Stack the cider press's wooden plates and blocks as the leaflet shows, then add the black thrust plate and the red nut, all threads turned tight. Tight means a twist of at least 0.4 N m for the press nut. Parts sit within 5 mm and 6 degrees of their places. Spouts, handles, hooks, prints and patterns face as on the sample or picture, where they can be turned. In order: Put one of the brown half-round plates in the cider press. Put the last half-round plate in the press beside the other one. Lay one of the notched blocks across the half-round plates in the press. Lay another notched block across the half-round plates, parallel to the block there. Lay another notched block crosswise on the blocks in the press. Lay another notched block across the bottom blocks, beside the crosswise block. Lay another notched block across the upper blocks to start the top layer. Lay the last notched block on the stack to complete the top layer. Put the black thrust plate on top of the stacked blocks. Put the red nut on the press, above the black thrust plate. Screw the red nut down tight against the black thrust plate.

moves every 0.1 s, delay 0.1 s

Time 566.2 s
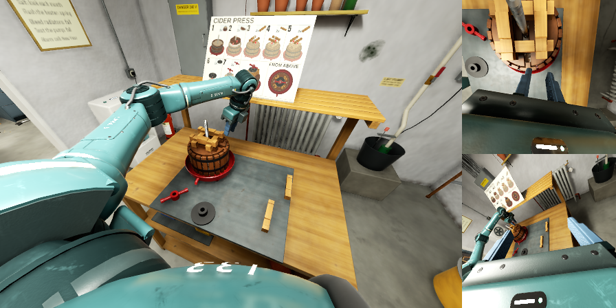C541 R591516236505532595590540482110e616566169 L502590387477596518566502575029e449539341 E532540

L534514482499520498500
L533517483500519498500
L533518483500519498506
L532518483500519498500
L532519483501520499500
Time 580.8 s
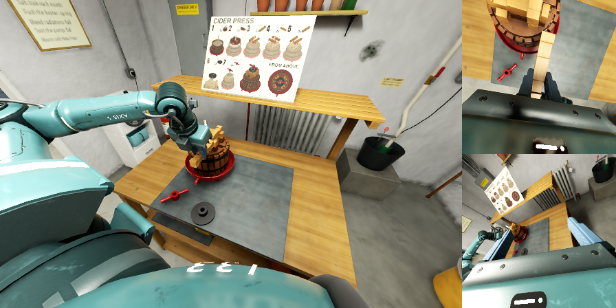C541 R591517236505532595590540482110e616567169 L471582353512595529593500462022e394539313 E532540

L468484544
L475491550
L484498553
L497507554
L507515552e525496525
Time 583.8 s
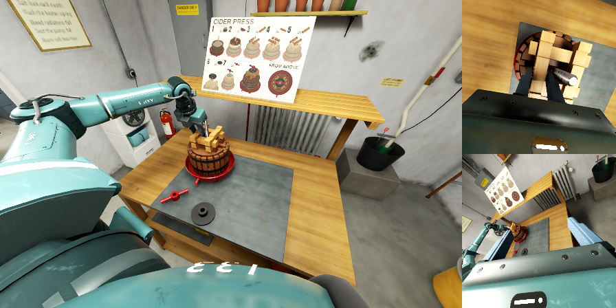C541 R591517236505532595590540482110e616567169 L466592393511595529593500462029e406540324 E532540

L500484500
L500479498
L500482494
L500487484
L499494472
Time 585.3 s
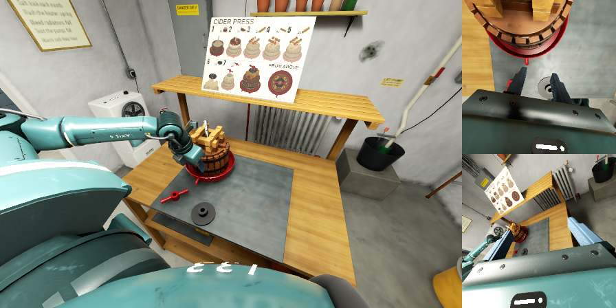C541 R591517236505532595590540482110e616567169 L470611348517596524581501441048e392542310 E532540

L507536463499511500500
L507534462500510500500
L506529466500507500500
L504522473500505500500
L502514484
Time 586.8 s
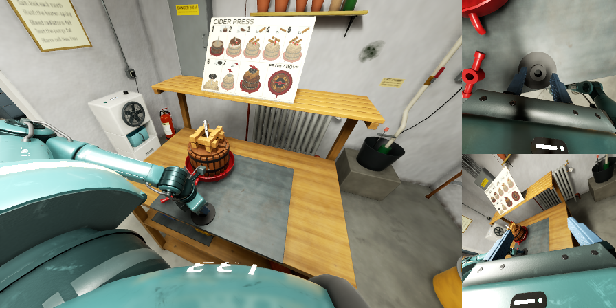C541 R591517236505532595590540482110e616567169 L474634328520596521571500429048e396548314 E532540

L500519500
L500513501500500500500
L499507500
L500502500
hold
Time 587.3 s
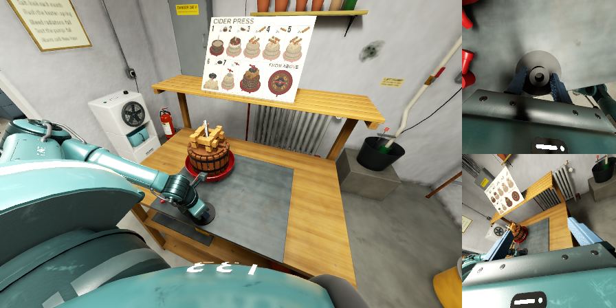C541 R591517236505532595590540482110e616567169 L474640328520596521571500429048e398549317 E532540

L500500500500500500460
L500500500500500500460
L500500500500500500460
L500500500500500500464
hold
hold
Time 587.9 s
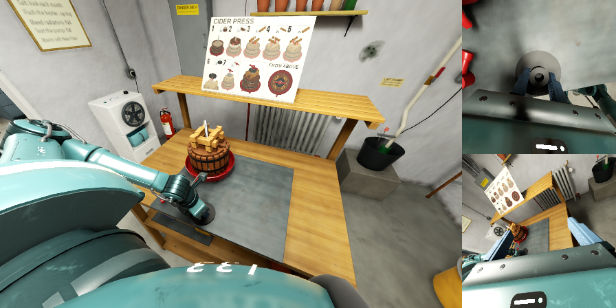C541 R591517236505532595590540482110e616567169 L474640328520596521571500429036e398549317 E532540

L500491500
L500480501
L501469507
L499461514
L499455523
L498452527
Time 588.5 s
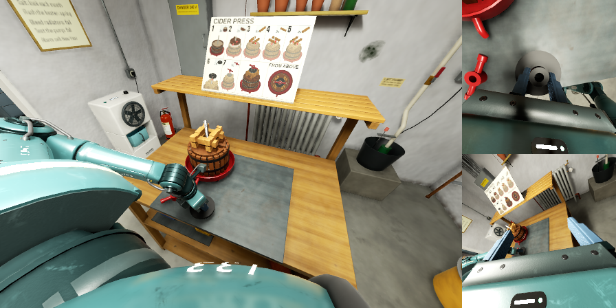C541 R591517236505532595590540482110e616567169 L473627332520596520571500429036e393544312 E532540

L498451529
L497451529
L497452529
L497452530
L498452530
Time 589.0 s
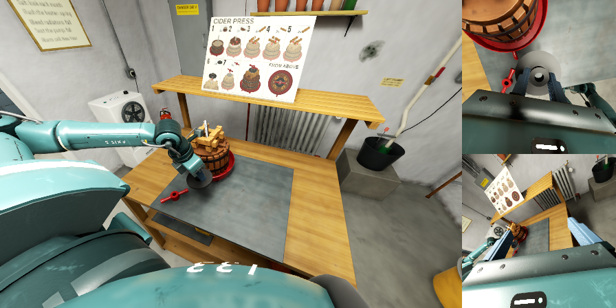C541 R591517236505532595590540482110e616567169 L472602347520596520570500429036e391541309 E532540

L498452531
L498454532
L499456535
L501459539
L503465542e521491521
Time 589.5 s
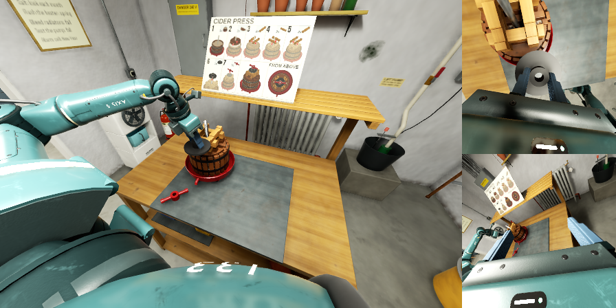C541 R591517236505532595590540482110e616567169 L471578365520596520570500429036e398539317 E532540

L505473548e526488524
L506482550
L507493545
L506501536
L504504522
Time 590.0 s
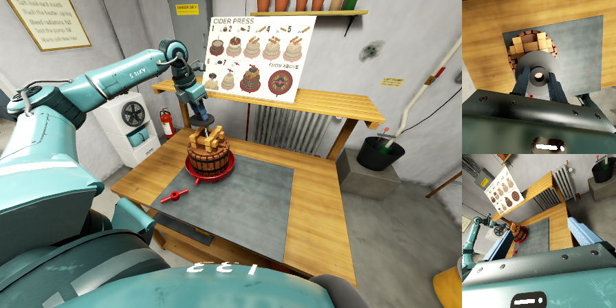C541 R591517236505532595590540482110e616567169 L475569388520596520570500429036e411535328 E532540

L502503510
L501501502
hold
hold
hold
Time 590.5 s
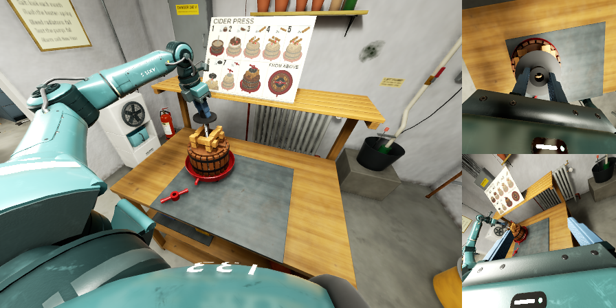C541 R591517236505532595590540482110e616567169 L476570393520596520570500429036e413535329 E532540

hold
L500503499
L500507499
L500510499
L500510499
L500514499
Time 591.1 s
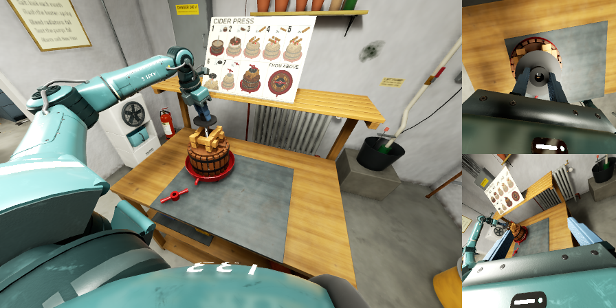C541 R591517236505532595590540482110e616567169 L476575392520596520571500429036e412536329 E532540

L500518499
L500520500
L500518500
L500514499
L500508499
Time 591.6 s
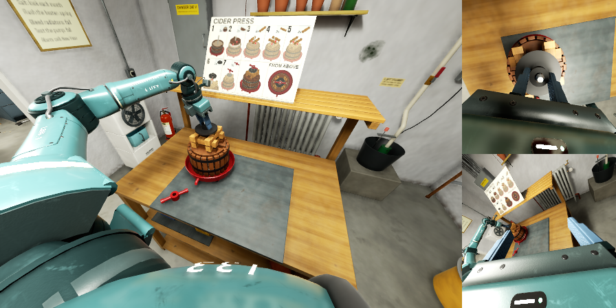C541 R591517236505532595590540482110e616567169 L476585392520596520570500429036e411539328 E532540

L500503499
L500500500
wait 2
L500501500500500500510
L500501500500500500506
hold
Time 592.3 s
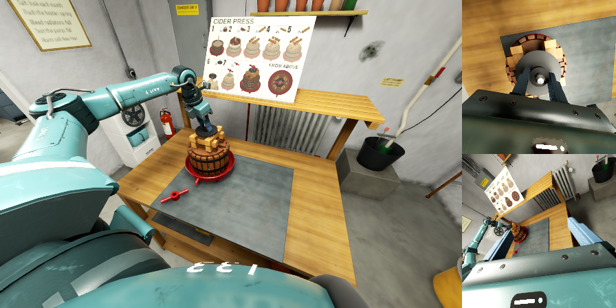C541 R591517236505532595590540482110e616567169 L476586392520596520570500429041e411539328 E532540

hold
hold
hold
L500491500
L500482500
L498479498
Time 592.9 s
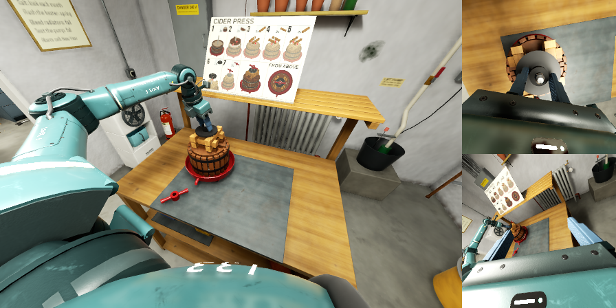C541 R591517236505532595590540482110e616567169 L476582392520596520570500429042e411538329 E532540

L495484494
L486492483
L478501472
L471512464
L469521460
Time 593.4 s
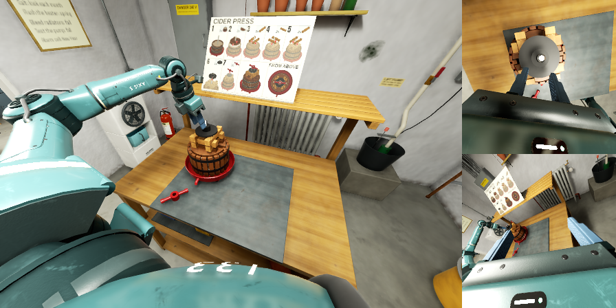C541 R591517236505532595590540482110e616567169 L467580382520596521570501429042e401539321 E532540

L470530460498502502500
L472537463496504504505
L476543468495507507500
L479547470494509508500
L481549472493510508500
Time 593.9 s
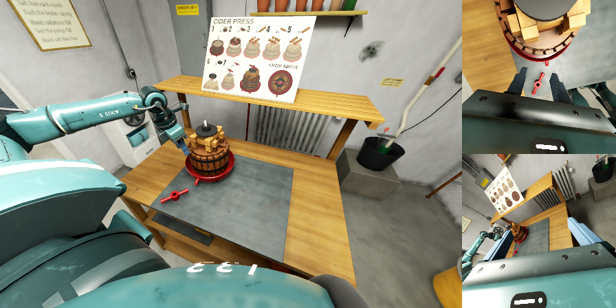C541 R591517236505532595590540482110e616567169 L453600364513598513564502423047e389540307 E532540

L481550472493510509500
L481550472493509508500
L482548472493509507500
L483541475495507505500
L487532480497504503500
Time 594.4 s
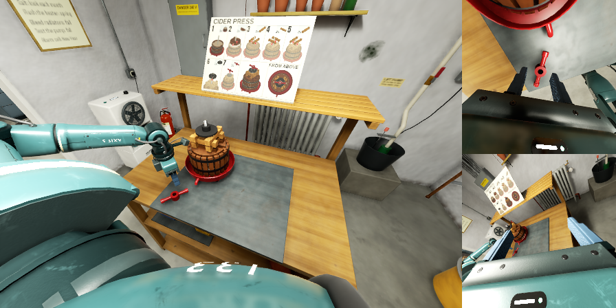C541 R591517236505532595590540482110e616567169 L443625349501600501550500414047e388541305 E532540

L492519488
L497509495
hold
hold
hold
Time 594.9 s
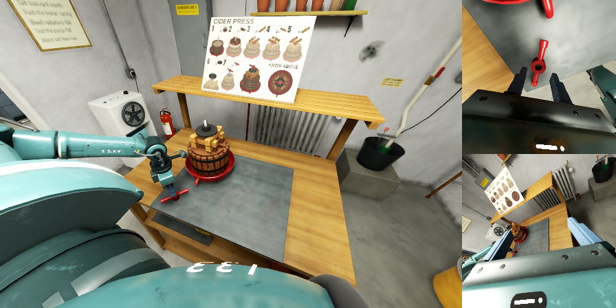C541 R591517236505532595590540482110e616567169 L441630346500600499549499413047e388541305 E532540

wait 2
L500508501500500501500
L500516501
L500523500
L500524500
L499521500
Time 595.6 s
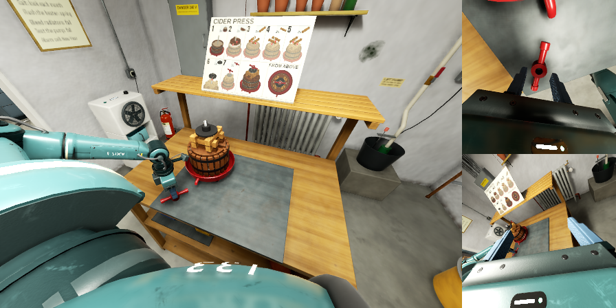C541 R591517236505532595590540482110e616567169 L441637346499600499549500413047e391543308 E532540

L499515500
L500507500
hold
L500500500
L500500500500500500460
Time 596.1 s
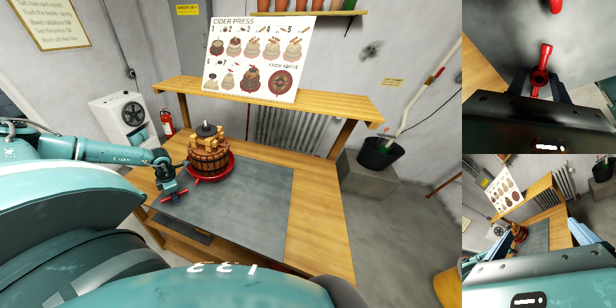C541 R591517236505532595590540482110e616567169 L441642346500600499549500413047e392544310 E532540

L500500500500500500460
L500500500500500500460
hold
hold
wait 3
L500491500
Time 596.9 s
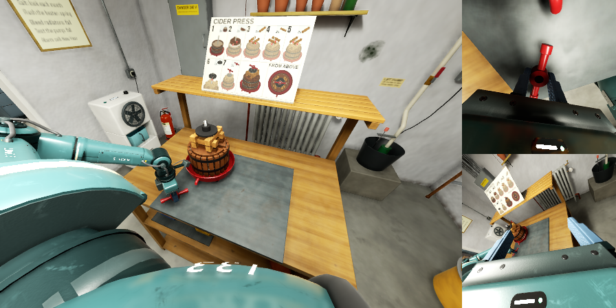C541 R591517236505532595590540482110e616567169 L441642346499600499549500413034e392544310 E532540

L500482501
L502470504
L505462508
L508455512
L511452515
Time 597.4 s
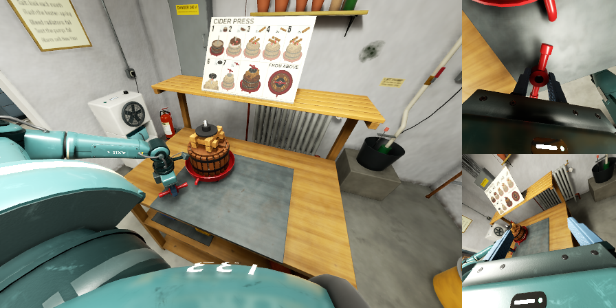C541 R591517236505532595590540482110e616567169 L442629348500600499549500413034e389541306 E532540

L513450516
L514451515
L515451515500501500500
L517451516
L518452518500501500500
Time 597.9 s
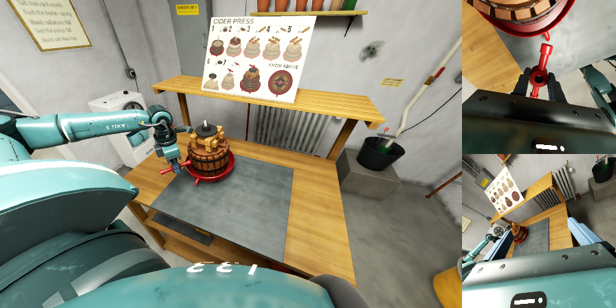C541 R591517236505532595590540482110e616567169 L450603357500600499549500413034e392541311 E532540

L519455519500502501500
L521457523
Re500500500 L523460527500501500500e528494528
L524465531500501500500
L525469535
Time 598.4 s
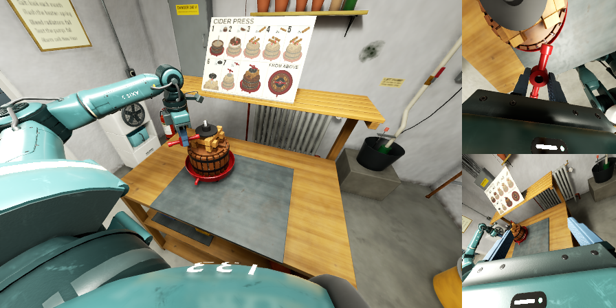C541 R591517236505532595590540482110e616567169 L461580369499600499547500412034e405539324 E532540

L526477539
L526483541
L523491538
L517497531
L510501520
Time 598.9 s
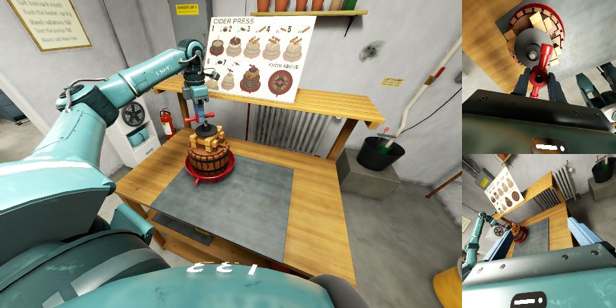C541 R591517236505532595590540482110e616567169 L473571388499600498546499411034e426536336 E532540

L504502509
hold
L499501501
hold
hold
